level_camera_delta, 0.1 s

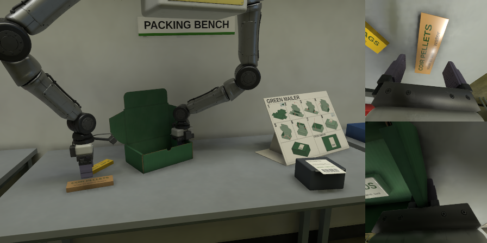R -9 414 1167, 0 100 0, 81 0 59, 9. L -354 379 875, 0 100 0, 30 0 -95, 84. Base. Camera 1245, -1 24 97, 100 3 0

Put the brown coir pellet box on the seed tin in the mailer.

R500500501500500500499 L502524499 B500500500
